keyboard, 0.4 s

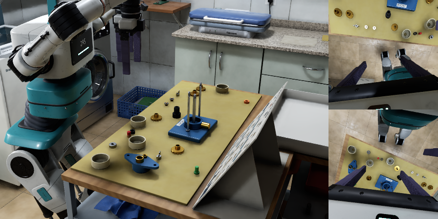R -110 437 1306, 0 100 0, 20 0 98, 128. L -155 472 1548, 0 100 0, -20 0 -98, 128. Base. Camera 713, 0 42 91, 100 -1 0

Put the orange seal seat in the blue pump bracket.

B 18 0 -0.6
